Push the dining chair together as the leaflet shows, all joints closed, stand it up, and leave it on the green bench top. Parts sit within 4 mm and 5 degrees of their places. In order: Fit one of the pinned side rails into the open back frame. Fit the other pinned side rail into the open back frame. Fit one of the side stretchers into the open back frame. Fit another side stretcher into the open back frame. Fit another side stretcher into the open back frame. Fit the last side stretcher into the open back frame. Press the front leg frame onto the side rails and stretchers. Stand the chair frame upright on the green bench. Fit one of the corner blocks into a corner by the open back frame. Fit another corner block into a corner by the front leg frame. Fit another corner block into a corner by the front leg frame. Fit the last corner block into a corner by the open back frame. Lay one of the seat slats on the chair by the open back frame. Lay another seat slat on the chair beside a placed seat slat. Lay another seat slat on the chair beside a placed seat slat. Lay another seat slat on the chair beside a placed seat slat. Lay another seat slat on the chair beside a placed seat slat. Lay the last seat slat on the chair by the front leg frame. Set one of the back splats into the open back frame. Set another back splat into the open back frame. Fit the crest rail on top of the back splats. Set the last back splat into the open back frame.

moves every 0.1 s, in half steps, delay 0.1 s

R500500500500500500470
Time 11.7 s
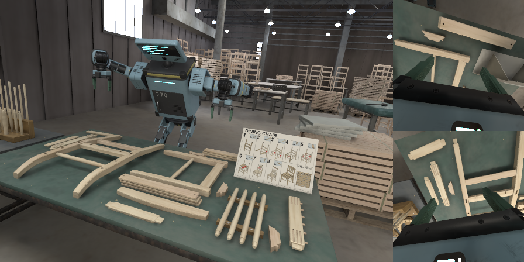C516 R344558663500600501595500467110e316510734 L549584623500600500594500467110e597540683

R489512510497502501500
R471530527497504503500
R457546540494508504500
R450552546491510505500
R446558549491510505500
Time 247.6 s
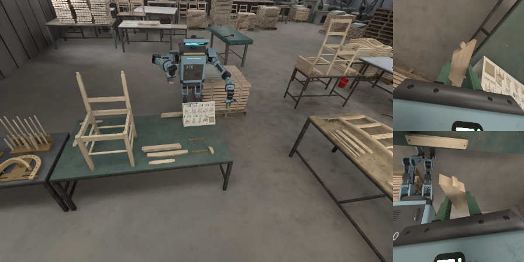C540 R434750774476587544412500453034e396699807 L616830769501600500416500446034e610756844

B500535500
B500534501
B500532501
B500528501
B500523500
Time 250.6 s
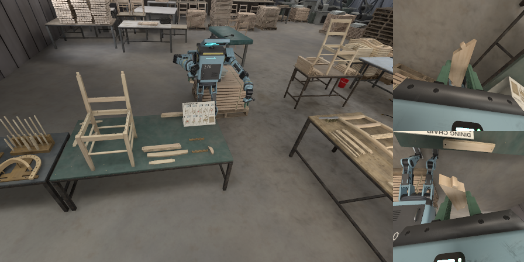C540 R492750783476586544412500453034e452699815 L674830778500600500416500446034e667756852

B500504500
B500505500
B500510500
B500517500
B500523500
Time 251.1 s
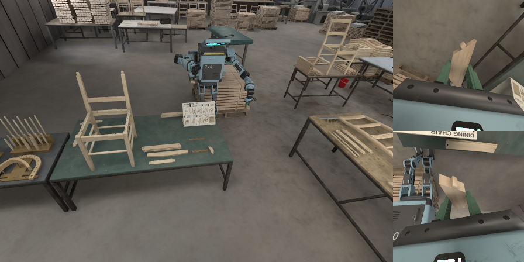C540 R495750783477587544412500453034e457699816 L677830778501600500416501446034e671756853

B500528500
B500532500
B500535500
B500536500
B500535500
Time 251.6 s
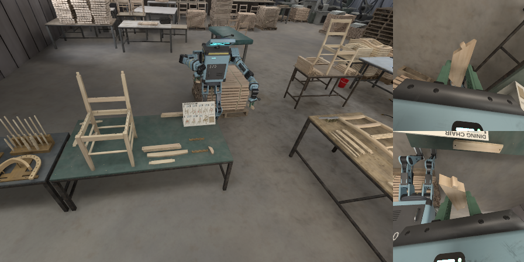C540 R511750786476587544412500453034e474699819 L694830781501600500416500446034e688756856

B500533500
B500531500
B500527500
B500523500
B500517500
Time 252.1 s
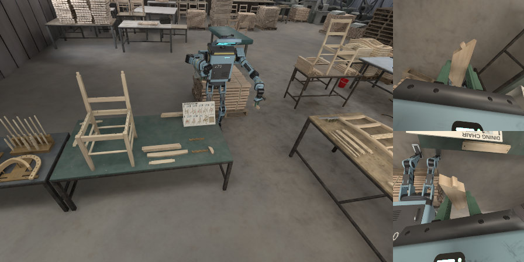C540 R528750789476587544412500453034e489699822 L711830785500600500416500446034e704756859

B500511500
hold
B501503500
B503506500
B506512500
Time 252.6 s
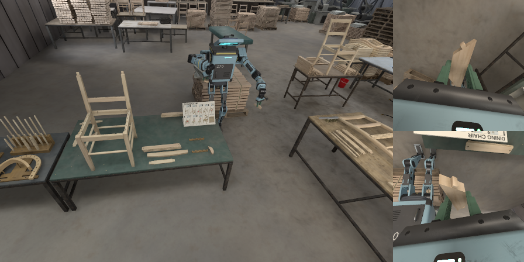C540 R532750790476587544412500453034e493699822 L715830785501600500416500446034e708756859

B508518500
B510523500
B512527500
B514530500
B515533500
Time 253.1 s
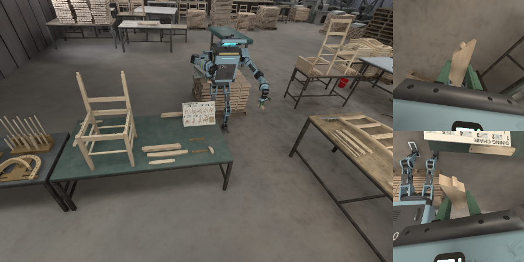C540 R544750787476587544412500453034e506699819 L727830782501600500416500446034e721756856

B516535500
B516537500
B517537500
B517537500
B516536500
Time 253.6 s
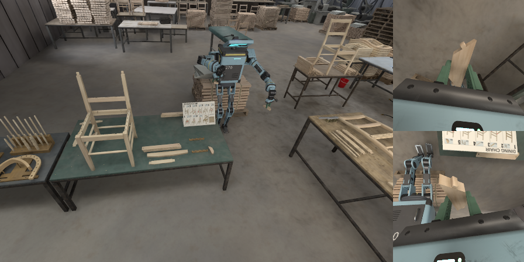C540 R565749782476587544412500453034e527699814 L747830777500600500416500446034e742756851

B515535500
B515532501
B514529501
B511525500
B509521500
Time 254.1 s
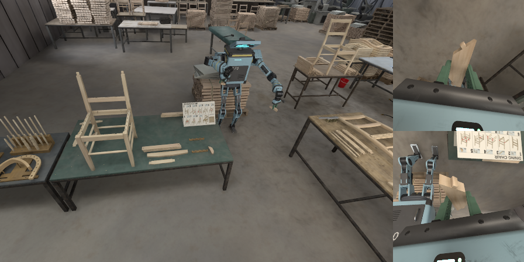C540 R584750777476586544412500453034e545699809 L766830772500600500416500446034e760756847

B507516500
B505511500
B503506500
B503502500
B506500501
